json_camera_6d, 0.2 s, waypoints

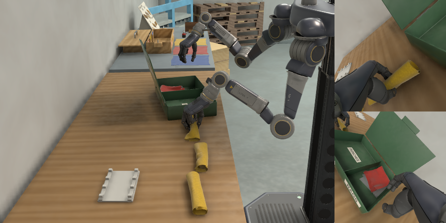R 115 -279 2070, -2 94 35, -82 19 -54, 39, tips 15 20 124, 23 74 125, 6 74 125, -10 40 66, -21 39 59. L 108 64 1615, 4 92 38, 100 -7 6, 14, tips 14 -30 123, 22 -58 125, 8 -60 125, -10 -42 57, -22 -41 51. Base. Camera 1542, -4 -92 -38
{"right": {"position": [0.115, -0.279, 2.070], "rotation": [0.570, 0.296, -0.767, -0.822, 0.185, -0.539], "gripper": 0.039, "thumb": [0.015, 0.020, 0.124], "index": [0.023, 0.074, 0.125], "middle": [0.006, 0.074, 0.125], "ring": [-0.010, 0.040, 0.066], "little": [-0.021, 0.039, 0.059]}, "left": {"position": [0.108, 0.064, 1.615], "rotation": [-0.082, -0.379, 0.922, 0.996, -0.069, 0.060], "gripper": 0.014, "thumb": [0.014, -0.030, 0.123], "index": [0.022, -0.058, 0.125], "middle": [0.008, -0.060, 0.125], "ring": [-0.010, -0.042, 0.057], "little": [-0.022, -0.041, 0.051]}, "base": [0.000, 0.000, 0.000]}

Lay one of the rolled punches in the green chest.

{"right": {"position": [0.115, -0.279, 2.071], "rotation": [0.570, 0.297, -0.766, -0.822, 0.185, -0.539], "gripper": 0.039, "thumb": [0.015, 0.020, 0.124], "index": [0.023, 0.074, 0.125], "middle": [0.006, 0.074, 0.125], "ring": [-0.010, 0.040, 0.066], "little": [-0.021, 0.039, 0.059]}, "left": {"position": [0.108, 0.053, 1.611], "rotation": [-0.081, -0.378, 0.922, 0.996, -0.069, 0.060], "gripper": 0.000, "thumb": [0.019, -0.062, 0.110], "index": [0.020, -0.040, 0.118], "middle": [0.006, -0.044, 0.117], "ring": [-0.010, -0.043, 0.056], "little": [-0.021, -0.041, 0.051]}, "base": [0.000, 0.000, 0.000]}
